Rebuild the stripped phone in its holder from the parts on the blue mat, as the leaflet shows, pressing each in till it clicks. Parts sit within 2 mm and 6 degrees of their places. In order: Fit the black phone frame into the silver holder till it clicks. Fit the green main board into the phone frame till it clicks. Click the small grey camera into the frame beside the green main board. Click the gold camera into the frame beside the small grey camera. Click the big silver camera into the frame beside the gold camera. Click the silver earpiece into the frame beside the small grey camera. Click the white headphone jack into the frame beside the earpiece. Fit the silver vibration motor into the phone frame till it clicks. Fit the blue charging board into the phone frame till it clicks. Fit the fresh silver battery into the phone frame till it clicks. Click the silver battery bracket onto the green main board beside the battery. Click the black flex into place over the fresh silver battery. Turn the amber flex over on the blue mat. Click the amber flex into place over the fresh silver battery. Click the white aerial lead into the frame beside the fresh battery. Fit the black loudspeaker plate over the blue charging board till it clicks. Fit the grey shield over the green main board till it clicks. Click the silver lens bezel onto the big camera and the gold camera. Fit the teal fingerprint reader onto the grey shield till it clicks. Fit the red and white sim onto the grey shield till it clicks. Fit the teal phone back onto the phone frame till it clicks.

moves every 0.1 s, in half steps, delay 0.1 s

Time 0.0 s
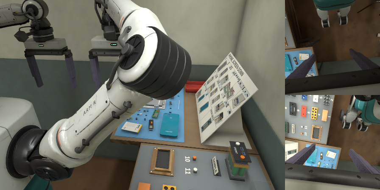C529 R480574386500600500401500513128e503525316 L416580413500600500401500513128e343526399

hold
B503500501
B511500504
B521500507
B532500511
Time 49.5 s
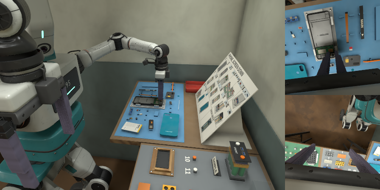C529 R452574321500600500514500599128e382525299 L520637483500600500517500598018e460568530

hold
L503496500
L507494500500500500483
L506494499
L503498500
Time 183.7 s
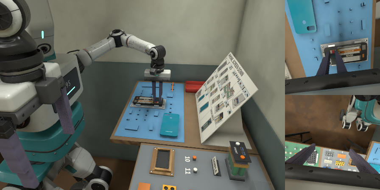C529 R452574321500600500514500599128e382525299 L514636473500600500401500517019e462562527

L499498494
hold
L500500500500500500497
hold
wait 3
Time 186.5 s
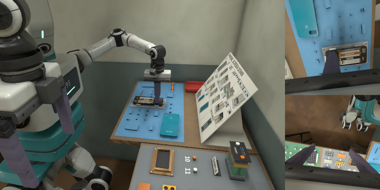C529 R452574321500600500514500599128e382524299 L515634469500600500402500517017e464560524

L525490424500502500540
L525492417500502500540
L525496417500502500540
L525502417498502499520
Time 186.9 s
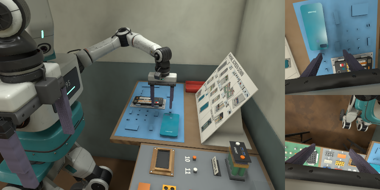C529 R452574321500600500514500599128e382524299 L520632451499600501402499519097e475558510

L525506417e537494428
L524508422
L524510429500502500500
L517510446
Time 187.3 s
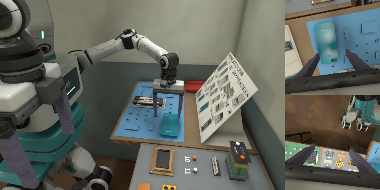C529 R452574321500600500514500599128e382525299 L525634434499600500402499520098e482558494

L510508465
L506504485
hold
hold
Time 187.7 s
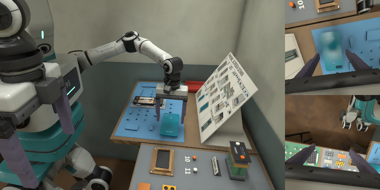C529 R452574321500600500514500599128e382525299 L526635429499600500402499520098e483559489

hold
hold
L500512500
L502524501
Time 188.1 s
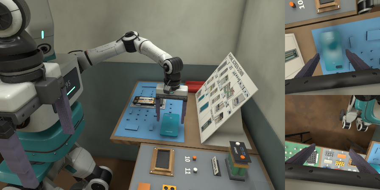C529 R452574321500600500514500599128e382525299 L526636429500600500402500520098e483559490

L502524501
L500514500500500500477
L498506499
hold
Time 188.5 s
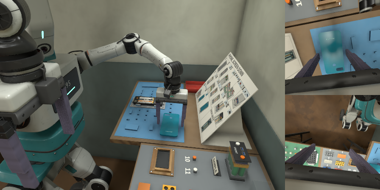C529 R452574321500600500514500599128e382525299 L526640429500600500402500520098e484561490

hold
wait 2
L500498500500500500497
L500490500
L499482504498504499500
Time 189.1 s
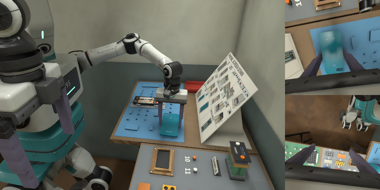C529 R452574321500600500514500599128e382525299 L526640429500600500402500520077e484561490

L493482517500514500500
L484486533500528500500
L473488555500548500500
L463486572500564500500e466492574
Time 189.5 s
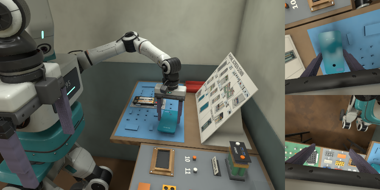C529 R452574321500600500514500599128e382525299 L525636433500600500405500531077e482559494

L460486580500570500500
L460490580502570501500
L460494580502570501500
L458496578502570501500
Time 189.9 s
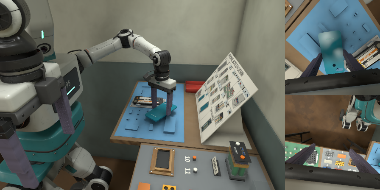C529 R452574321500600500514500599128e382525299 L516634452501600500438501578077e471560516

L458500578502570501500
L461504578502568501500
L463506575502566501500e444518553
L466508567502560501500e444514546
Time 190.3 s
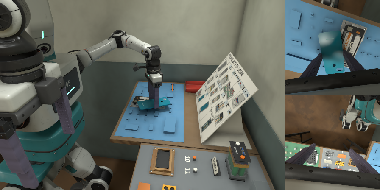C529 R452574321500600500514500599128e382525299 L508634467501600500480501598077e462564527

L474508550502546501500
L484506533502530501500
L491502516502514501500
hold
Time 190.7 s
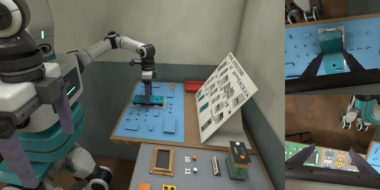C529 R452574322500600500514500599128e382525299 L503635479501600500515500599077e453567536

hold
hold
L502506501
L502512501
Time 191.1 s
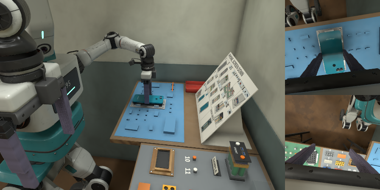C529 R452574321500600500514500599128e382525299 L502635479500600500517500599077e452567536

L501510498
L500506500
L500504500
L500502500500498500500
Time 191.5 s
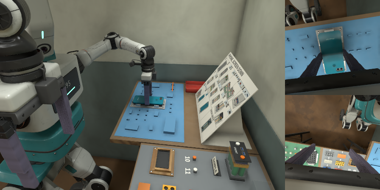C529 R452574321500600500514500599128e382525299 L502637480500600500517500599077e452568536

hold
L500502500500500500500
hold
hold
L500502500500500500505
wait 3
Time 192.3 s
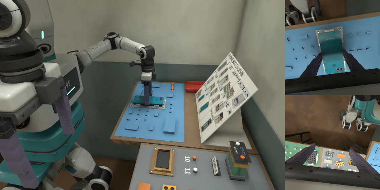C529 R452574321500600500514500599128e382525299 L502637479500600500516500599079e452568536

hold
hold
L500494500
L500486500
L500486500500500500460
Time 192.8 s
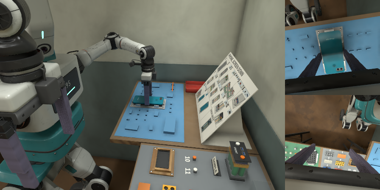C529 R452574321500600500514500599128e382525299 L502636480500600500516500599082e452568536

L500492500500500500460
L500498500500500500460
L500500500500500500460
L500500500500500500460
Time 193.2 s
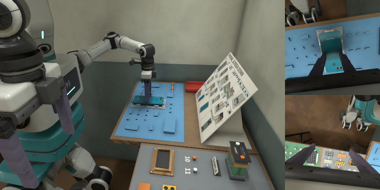C529 R452574321500600500514500599128e382525299 L502635480500600500516500599042e452567536

L500500500500500500460
L500500500500500500464
hold
hold
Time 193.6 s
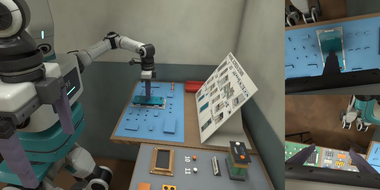C529 R452574321500600500514500599128e382525299 L502635480500600500516500599000e452567536

hold
L500504500
L500510500
L500516500
L500518500
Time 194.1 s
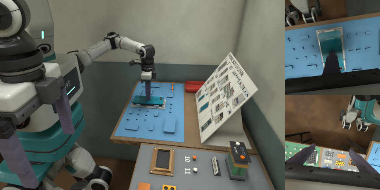C529 R452574321500600500514500599128e382525299 L502636480500600500516500599000e452568536

L500526500
L500532500
L500536500
hold
